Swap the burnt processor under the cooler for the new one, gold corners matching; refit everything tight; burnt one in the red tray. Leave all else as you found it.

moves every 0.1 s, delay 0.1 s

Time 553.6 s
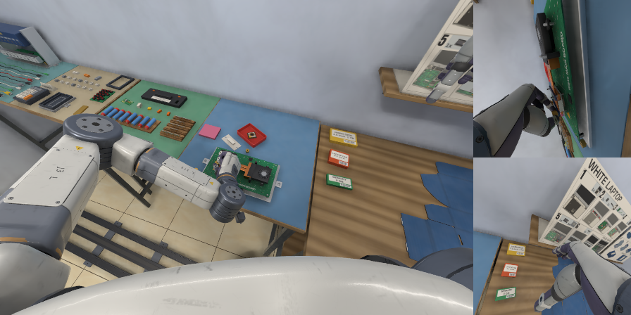C554 R606548333500600500572500569096t515488623i521606624m504606625r487607622l472604602e640538263 L485626337437550559431500427000t515462623i516439625m506456569r491460561l480461555e425570313 E495554

Lt507456470m500500497r500499497l500499498
hold
L501500501500505500500m500500497
L501500500500512500500m500499498r499499499l500499499
L500500500500516500500
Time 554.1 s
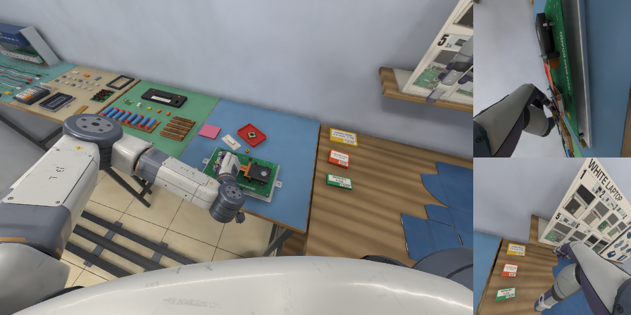C554 R606549333500600500572500569096t515488623i521606624m504606625r487607622l472604602e640538263 L485626337438550561430500428000t515462623i516440625m506456565r491459557l479460552e424570313 E495554

L500499500500517500500
L500499500500517500500t507457471m500500499r500499499l500499499
L500500500500517500500
L501500500500517500500
L501500500499518500500e472492488
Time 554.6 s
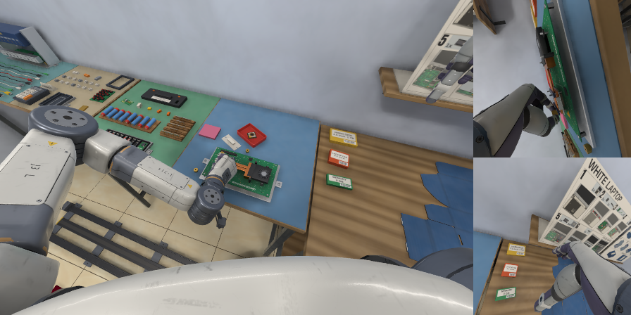C554 R606549333500600500572500569096t515488623i521606624m504606625r487607622l472604602e640538263 L484626337456550575414500449000t516461622i515439625m506455563r490458556l478458551e414563311 E495554

L501500500499518499500e466498483
L501500500500517499500e466502481
L502500500500512500500t506458472i513551462r500499500
L503500500500506500500
Lt505460473
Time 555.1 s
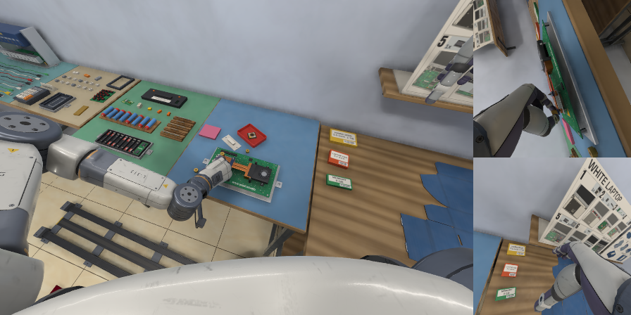C554 R606549333500600500573500569096t515488623i521606624m504606625r487607622l472604602e640538263 L484627337476550583404500472000t517460622i515438625m506455563r490458556l478458551e401562304 E495554

hold
hold
L503500500500508500500e488503491
L502500500500514500500e476502483
L501500500500518499500
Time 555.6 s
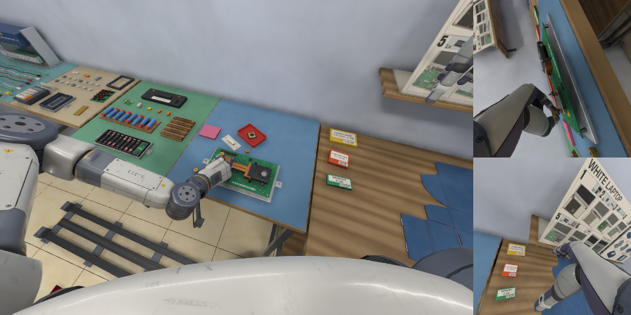C554 R606549333500600500572500569096t515488623i521606624m504606625r487607622l472604602e640538263 L484627337479550584403500476000t517460622i515438625m506455563r490457556l478458551e399562303 E495554

L502500500500517499500e476496482
L503500499500512500500t504460474i513553461
L504500499
hold
hold
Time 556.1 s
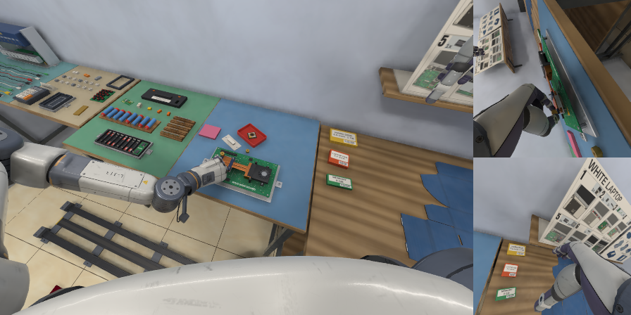C554 R606549333500600500572500569096t515488623i521606624m504606625r487607622l472604602e640538263 L484627337496550587400500495000t517460622i515437625m506455563r490457556l478458551e389561296 E495554

Lt503461475i513553460
L504500499499505499500
L503500499500511499500
L502500499500516500500
L502500499500518500500
L502500499499515500500
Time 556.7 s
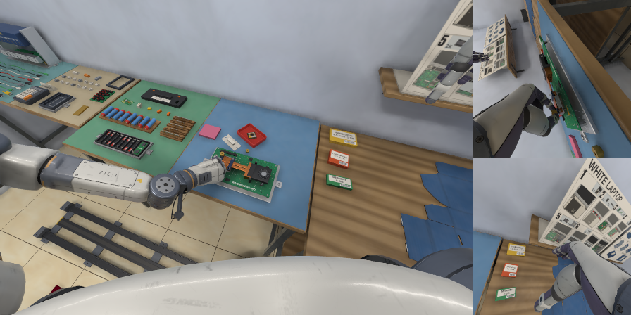C554 R606549333500600500572500569096t515488623i521606624m504606625r487607622l472604602e640538263 L483627337505550587400500506000t517459621i515437625m506455563r490457556l478458551e386559293 E495554

L502499504500508500500i512549463
Lt506460472i510544469
hold
hold
Lt506460473
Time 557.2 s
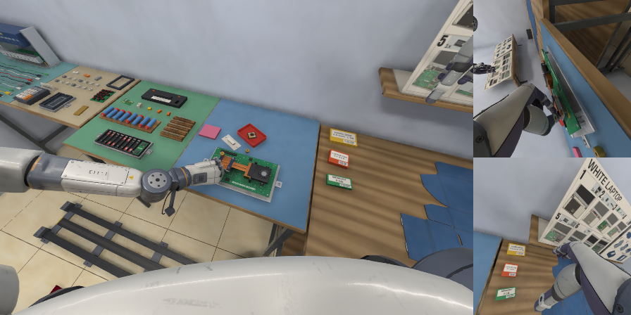C554 R606549333500600500573500569096t515488623i521606624m504606625r487607622l472604602e640538264 L484627336517551585402500519000t517458622i517444623m506455562r490457556l478458551e382558290 E495554

Lt503470482i507534480m500500502r500501502l500501501
Lt499494498i501511496m500501507r500504504l501502506
Lt498512502i498492501m500503508r500502506l501502505
L502500507t498515503i498487502m500500508l500501503
Lt497515502i498486502m500499505r500500503l500500502
Lt498509501i499492501m500499503r500500502l500500502
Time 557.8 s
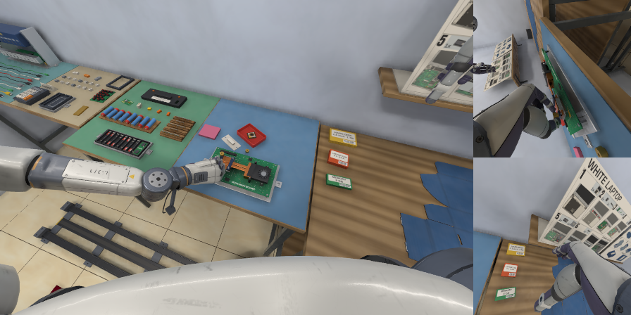C554 R606549333500600500572500569096t515488623i521606624m504606625r487607622l472604602e640538263 L484626337517550585402500519009t516470624i515436625m506457572r490460562l479461556e382558290 E495554

Lt499501500i500499500r500500502
Lt500498500i500502500r500500502l500500502
L500496499r500500502
L500492501
L503485503498496500500
